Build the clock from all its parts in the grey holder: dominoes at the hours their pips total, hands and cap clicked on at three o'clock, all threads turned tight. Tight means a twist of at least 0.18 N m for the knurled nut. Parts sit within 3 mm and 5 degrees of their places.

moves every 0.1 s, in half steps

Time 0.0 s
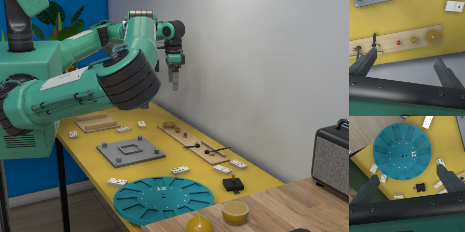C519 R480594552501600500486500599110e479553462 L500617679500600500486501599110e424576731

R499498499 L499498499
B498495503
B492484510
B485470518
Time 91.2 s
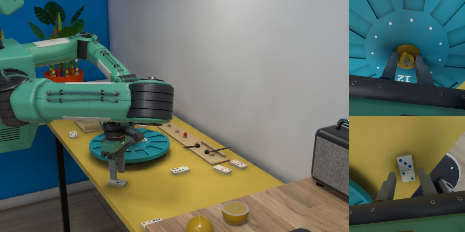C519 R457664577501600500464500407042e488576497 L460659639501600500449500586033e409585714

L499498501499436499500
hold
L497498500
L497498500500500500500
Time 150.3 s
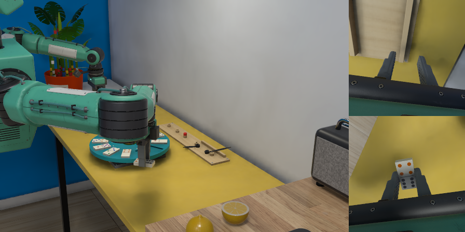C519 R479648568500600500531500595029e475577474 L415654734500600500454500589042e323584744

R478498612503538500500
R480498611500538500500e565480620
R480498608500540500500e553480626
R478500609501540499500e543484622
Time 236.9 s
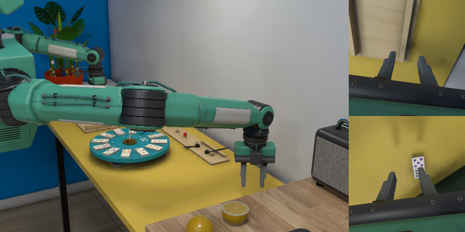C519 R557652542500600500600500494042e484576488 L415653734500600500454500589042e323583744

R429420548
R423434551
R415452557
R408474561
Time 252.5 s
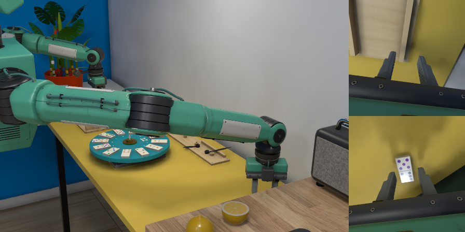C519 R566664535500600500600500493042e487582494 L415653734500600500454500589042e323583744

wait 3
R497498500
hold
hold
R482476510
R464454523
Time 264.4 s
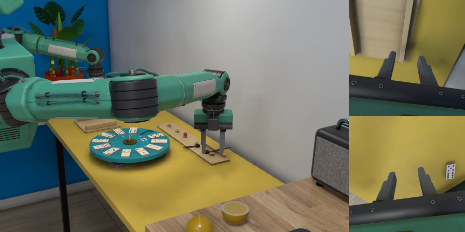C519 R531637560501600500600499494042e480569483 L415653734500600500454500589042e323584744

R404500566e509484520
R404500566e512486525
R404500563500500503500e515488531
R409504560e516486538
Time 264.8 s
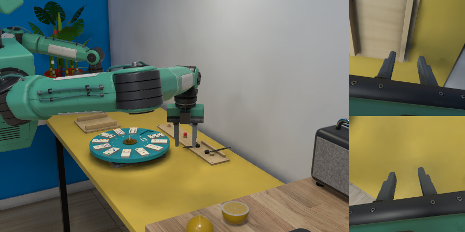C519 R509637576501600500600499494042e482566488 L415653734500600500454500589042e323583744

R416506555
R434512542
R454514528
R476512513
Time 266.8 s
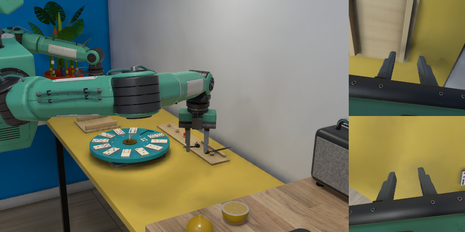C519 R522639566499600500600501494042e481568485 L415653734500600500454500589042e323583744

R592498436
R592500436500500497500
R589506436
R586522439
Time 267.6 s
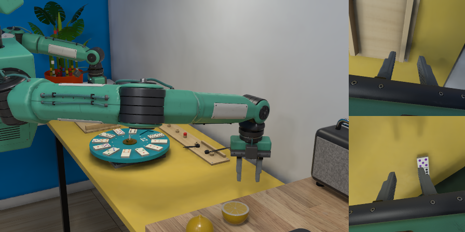C519 R557653541500600500600501494042e484575488 L415653734500600500454500589042e323583744

R557570461
R543556469
R531540477
R515518490
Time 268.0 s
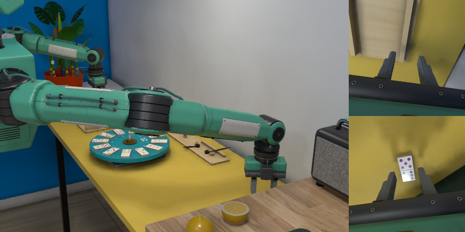C519 R566664535500600500600500493042e487581494 L415653734500600500454500589042e323583744

hold
hold
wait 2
R499500499
R490488504
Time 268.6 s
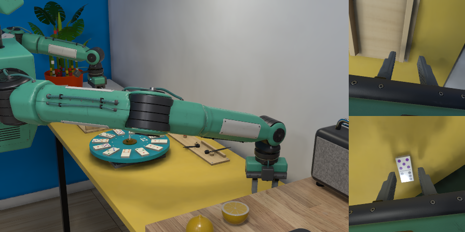C519 R566664535500600500600500494042e487582494 L415653734500600500454500589042e323583744

R473468516
R457444528
R443426537
R434418542
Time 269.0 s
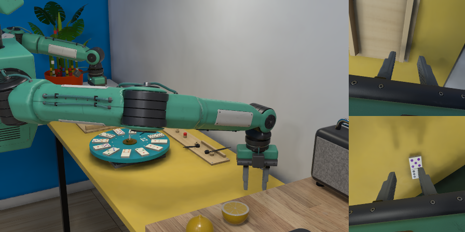C519 R559654540501600500600499494042e484577489 L415653734500600500454500589042e323583744

R430418547
R426428551e488464489
R419444555
R411462558
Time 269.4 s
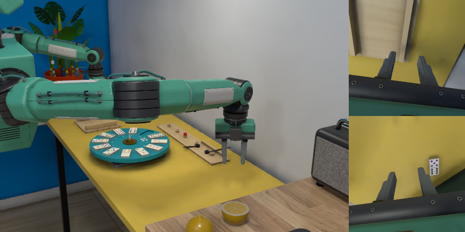C519 R543639552501600500600499494042e481570484 L415653734500600500454500589042e323583744

R405482561
R404494563
R405498564
R404500566e510484524
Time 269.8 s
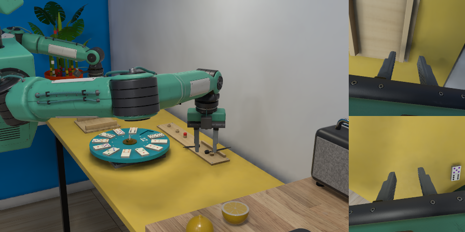C519 R524637565501600500600499494042e480568484 L415653734500600500454500589042e323583744

R404500566
R406502563
R411506558
R425510550
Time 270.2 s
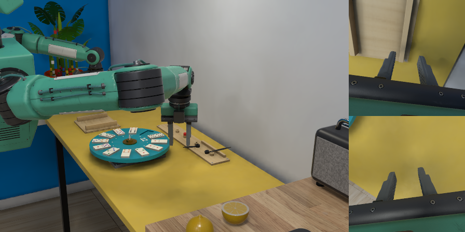C519 R504638579501600500600499494042e483565490 L415653734500600500454500589042e323583744

R444514535e513492532
R466512520
R485506507
hold
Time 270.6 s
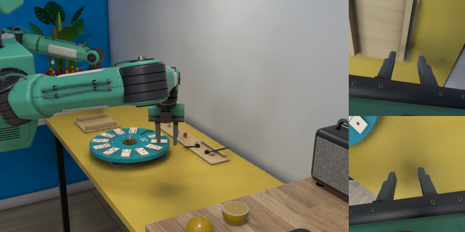C519 R496640584501600500600499494042e485564495 L415654734500600500454500589042e323583744

hold
hold
R521494484
R545490468
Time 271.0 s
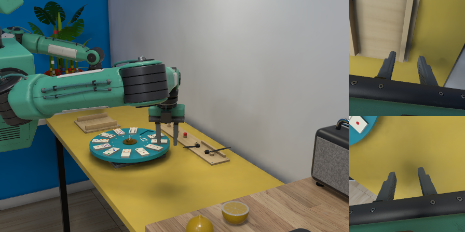C519 R498640583501600500600499494042e485564494 L415654734500600500454500589042e323583744

R570492451
R584496439
R591498435e487510471
R591498435e490506479
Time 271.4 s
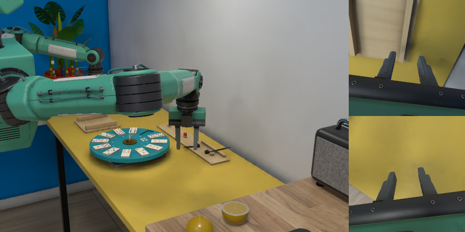C519 R515639572500600500600500494042e481567487 L415653734500600500454500589042e323583744

R592498436e494508486
R592498436e498510493
R592500436e501510499
R589506436e506512506
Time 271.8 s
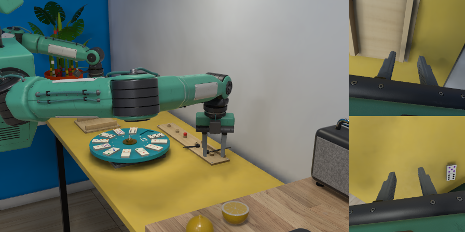C519 R534639558500600500600500494042e480569484 L415653734500600500454500589042e323583744

R586522439e510514513
R582538443
R575558448
R568570452
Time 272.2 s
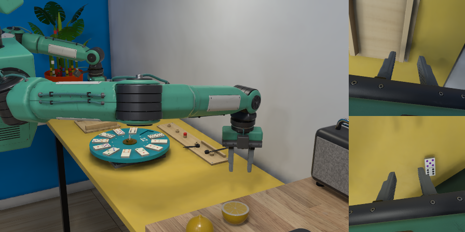C519 R552647545499600500600501494042e483573487 L415653734500600500454500589042e323583744

R564574456
R557568461
R543556469
R532540478
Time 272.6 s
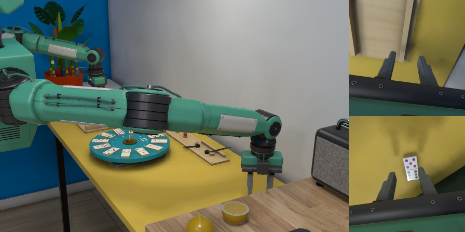C519 R564661537499600500600501494042e487581493 L415653734500600500454500589042e323583744

R515520490
R503504497
hold
hold
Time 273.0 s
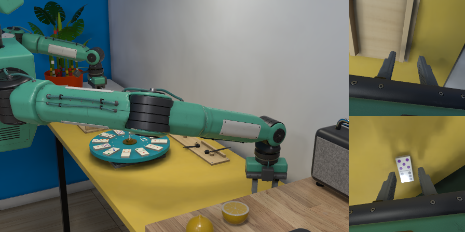C519 R566664535500600500600500494042e487582494 L415653734500600500454500589042e323583744

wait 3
R497498500
hold
hold
R482478510
R464454523
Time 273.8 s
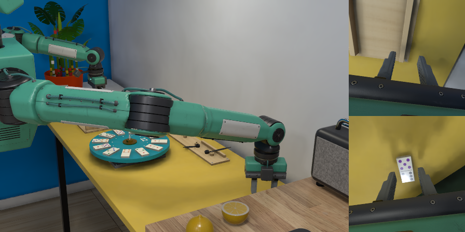C519 R565663536500600500600500494042e487582493 L415653734500600500454500589042e323583744

R448430534e485458478
R439420541e484460476
R433416547e484464479
R430422547e486468483
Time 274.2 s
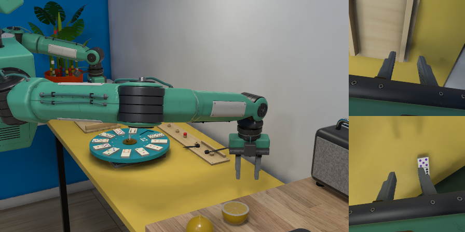C519 R553647545501600500600499494042e483573487 L415653734500600500454500589042e323583744

R423436551
R413452558
R406474560
R404488563
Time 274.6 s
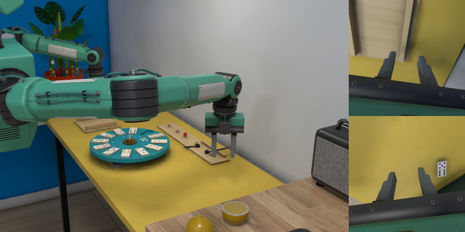C519 R536637557501600500600499494042e480569484 L415653734500600500454500589042e323583744

R405496564e504486513
R404498566e507484518
R404500566e512486525
R405500564e515488531
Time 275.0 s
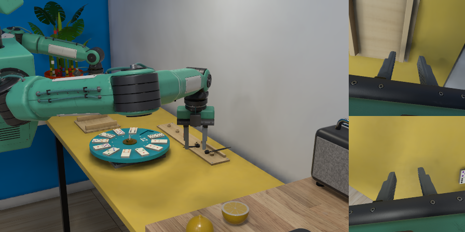C519 R518637569501600500600499494042e481566486 L415653734500600500454500589042e323583744

R408502561e516488538
R413508555e518492542
R434512542e516496538
R455514529e513500529
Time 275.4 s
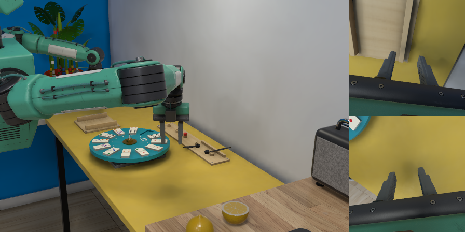C519 R499638583501600500600499494042e484564493 L415653734500600500454500589042e323583744

R476512513e507500515
hold
hold
hold
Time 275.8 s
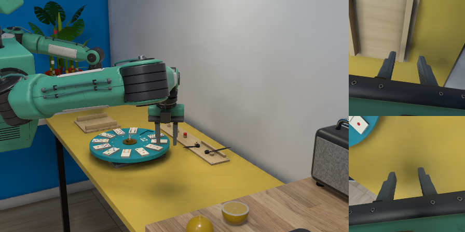C519 R496640585501600500600499494042e485564495 L415653734500600500454500589042e323583744

hold
hold
R500498497
hold
R500498497
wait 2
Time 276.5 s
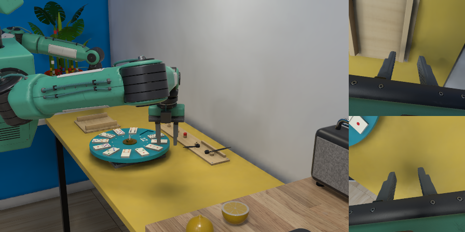C519 R496640584501600500600499494042e485564495 L415653734500600500454500589042e323583744

R521496484
R545492468
R567492451
R582496440
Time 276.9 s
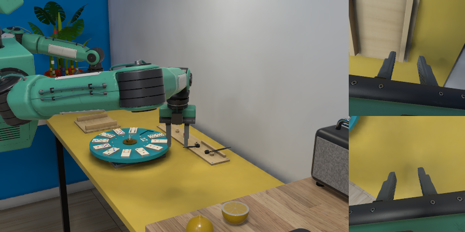C519 R507639577500600500600500494042e483566490 L415653734500600500454500589042e323583744

R591498435e487510471
R592498433e491508480
R592498436e494508486
R592500436
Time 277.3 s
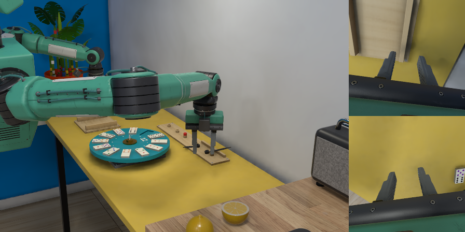C519 R527639563500600500600500494042e481568485 L415653734500600500454500589042e323583744

R592500436
R591504435
R586520439
R581538442
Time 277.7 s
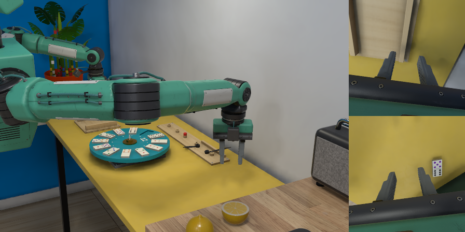C519 R546642550500600500600500494042e481571485 L415653734500600500454500589042e323583744

R575558448e517522525
R568570452e520526531
R563574458e523534536
R557570461e523534539
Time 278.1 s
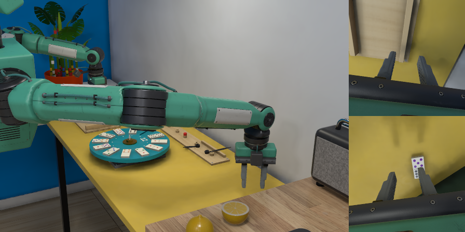C519 R561657539499600500600501493042e485577490 L415654734500600500454500589042e323583744

R545556468
R531538477
R515520490
hold
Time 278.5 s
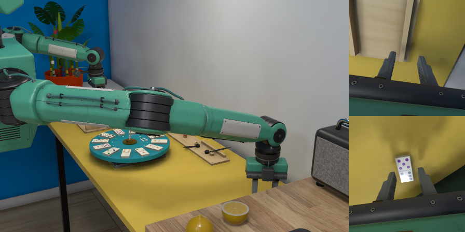C519 R567664535500600500600500494042e487582495 L415653734500600500454500589042e323583744

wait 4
R497498500
hold
hold
hold
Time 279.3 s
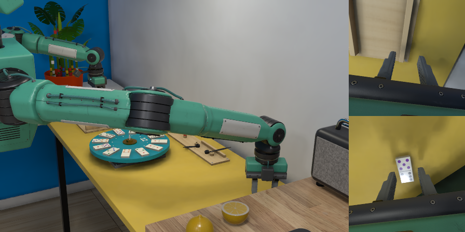C519 R566664535500600500600500494042e487582495 L415653734500600500454500589042e323583744

R482476510
R464454523
R446432534
R437422539
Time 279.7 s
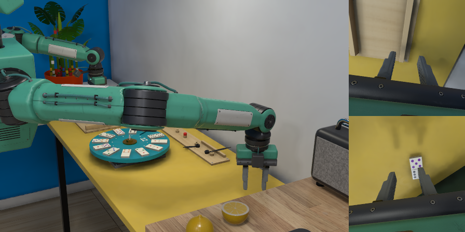C519 R558654541501600500600499494042e485577490 L415653734500600500454500589042e323583744

R433416544
R430420547
R422434552
R415452557e491472495
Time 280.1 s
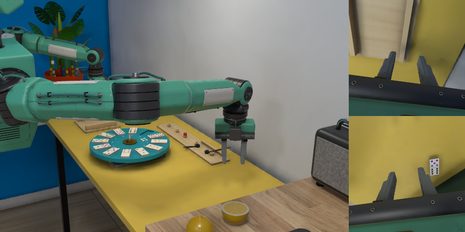C519 R543639552501600500600499494042e481571484 L415653734500600500454500589042e323583744

R408472561
R405488564
R404498566
R404500566
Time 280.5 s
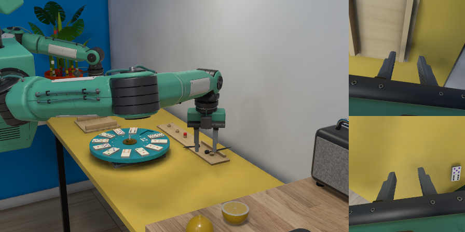C519 R526637564501600500600499494042e480568484 L415653734500600500454500589042e323583744

R404500563e510486524
R404500563e513482532
R408502561e516484538
R415506557
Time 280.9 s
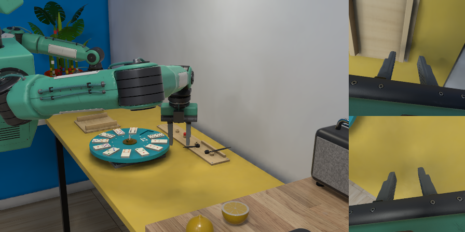C519 R504637579501600500600499494042e482564490 L415653734500600500454500589042e323583744

R434512542
R455516529
R478510512500502503500
R492502503
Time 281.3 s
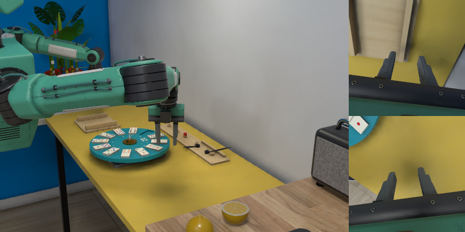C519 R496640584500600499600500493042e485564495 L415654734500600500454500589042e323583744

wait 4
R500500497
hold
hold
hold
R519494483
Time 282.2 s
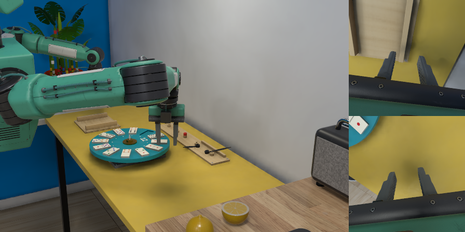C519 R496640584500600500600500493042e485564495 L415653734500600500454500589042e323583744

R545492465
R568492449e487508468
R582496440e487508471
R592498436e488512472
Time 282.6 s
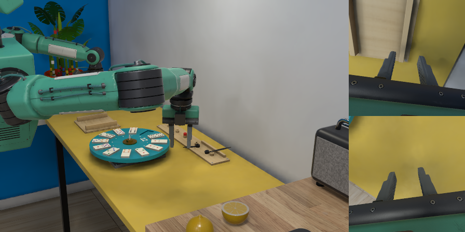C519 R509639575500600500600500493042e482566489 L415653734500600500454500589042e323583744

R592498436e490514476
R591498435e494510486
R591498435500500497500
R592500436
